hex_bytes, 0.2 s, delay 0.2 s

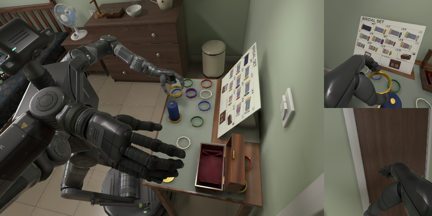R -52 321 191, 83 56 9, 38 -43 -82, 96, tips 15 -12 123, 21 106 124, 4 106 125, -13 107 122, -28 104 102. L -68 736 724, 32 74 -59, -91 8 -40, 63, tips 15 -7 124, 23 -83 125, 6 -87 126, -10 -40 63, -21 -39 57. Camera 915, -14 76 63, 98 18 0

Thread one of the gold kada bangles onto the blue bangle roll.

8008008008008008000008008008008008008008008008008008008008008008008038698647E381B82C8008008008008008008008008008008008008007FE80180D
